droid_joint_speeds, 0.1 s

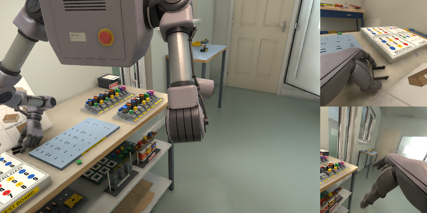R joints -46 11 139 17 -26 17, 316 -239 211, 45 38 -81, 89 -17 42, 96, tips 15 -12 123, 26 105 124, 5 106 125, -16 106 122, -40 102 103. L joints -27 36 87 48 -108 -108, 21 505 12, -53 38 -76, 51 86 8, 30, tips 15 -16 124, 23 -77 126, 5 -44 74, -11 -40 66, -27 -37 59. Torso joints 641. Base. Camera -708 -367 655, 87 23 -44, 25 -97 -3

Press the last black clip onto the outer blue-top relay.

[0.00, 0.01, 0.00, -0.01, 0.00, 0.01, 0.00, 0.000, 0.000, 0.000, 0.000, 0.000, 0.000, 0.000, 0.000, 0.000, 0.000, 0.000, 0.000, 0.000, 0.000, 0.000, 0.00, 0.00, 0.00, 0.00, 0.00, 0.00, 0.69, 0.000, 0.000, 0.000, 0.002, 0.010, 0.000, 0.000, 0.000, 0.000, 0.000, 0.000, 0.000, 0.000, 0.000, 0.000, -0.001, 0.000, 0.000, 0.00]
